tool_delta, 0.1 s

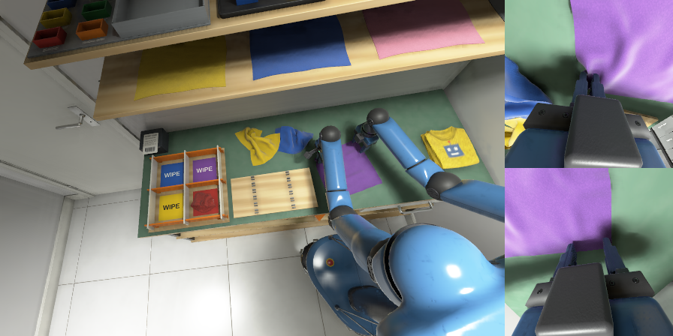R 394 1018 515, 0 100 0, -41 0 91, 52. L 212 1030 457, 0 100 0, 26 0 -97, 11. Base. Camera 1044, -10 92 38, 99 11 0

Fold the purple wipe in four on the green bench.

R499502501 L499500504500500500495 B500500500
